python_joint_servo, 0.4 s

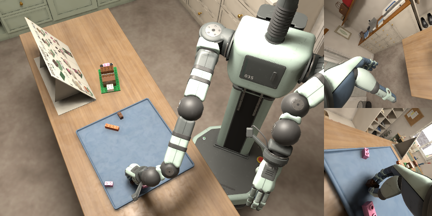R joints 82 -7 -11 35 46 -57 80, 564 -328 26, -1 -1 -100, -35 -94 1, 17, tips 13 23 104, 20 52 105, 5 54 105, -9 34 56. L joints 152 4 32 94 33 -22 -2, 571 92 390, 0 0 -100, -100 0 0, 81, tips 13 10 103, 18 -89 104, 3 -89 105, -11 -90 102. Torso joints 794. Base. Camera 996 -12 1280, -53 -23 -82, -41 91 0
right.servo_j([1.428, -0.115, -0.187, 0.606, 0.804, -0.994, 1.393])
right.gripper.move(0.017)
right.move_thumb(0.013, 0.023, 0.104)
right.move_index(0.020, 0.052, 0.105)
right.move_middle(0.005, 0.054, 0.105)
right.move_ring(-0.009, 0.034, 0.056)
left.servo_j([2.655, 0.075, 0.551, 1.642, 0.569, -0.377, -0.039])
left.gripper.move(0.081)
left.move_thumb(0.013, 0.010, 0.103)
left.move_index(0.018, -0.089, 0.104)
left.move_middle(0.003, -0.089, 0.105)
left.move_ring(-0.011, -0.090, 0.102)
torso.move(0.794)
base.move(0.000, 0.000, 0.000)

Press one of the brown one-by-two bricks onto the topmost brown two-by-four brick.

right.gripper.move(0.000)
right.move_thumb(0.013, 0.026, 0.104)
right.move_index(0.020, 0.048, 0.105)
right.move_middle(0.005, 0.049, 0.105)
base.move(0.000, 0.000, -0.001)
